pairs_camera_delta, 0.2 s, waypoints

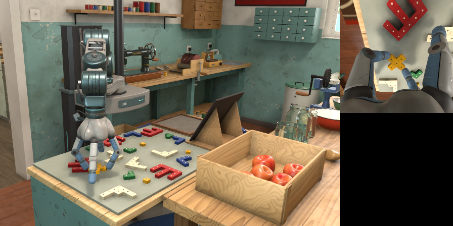R -228 162 1021, -3 96 28, 100 1 9, 51, tips 0 -35 157, 112 0 148, 0 35 157, -112 0 148. Base. Camera 507, 3 -96 -28

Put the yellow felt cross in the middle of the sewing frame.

position x=+0 y=-2 z=+0 rotation rx=+0.1 ry=+0.0 rz=+0.0 grip=-15 thumb thumb_x=+0 thumb_y=+6 thumb_z=-2 index index_x=-7 index_y=+0 index_z=+5 middle middle_x=+0 middle_y=-10 middle_z=-3 ring ring_x=+7 ring_y=+0 ring_z=+5 | base forward=+0 left=+0 turn_left=+0.0
